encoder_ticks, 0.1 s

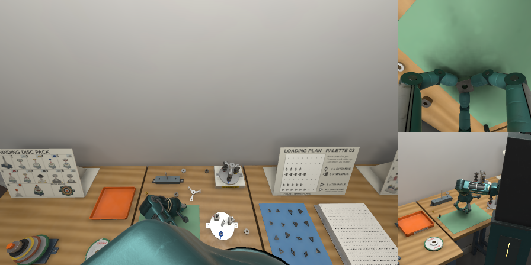R joints -93 7 83 -38 -102 -75, 128 321 868, 0 0 -100, -96 27 0, 25, tips 0 -23 136, 17 10 136, -17 10 136. Torso joints 833. Base. Head 50 46. Camera 82 62 1729, 45 53 -72, 76 -65 0
987,2132,2990,1613,884,1194,25,0,-23,136,17,10,136,-17,10,136,833,0,0,2048,2614,2572

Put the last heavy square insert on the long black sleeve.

1019,2085,3118,1594,860,1089,11,0,-18,133,11,6,132,-10,6,131,833,0,0,2048,2613,2572
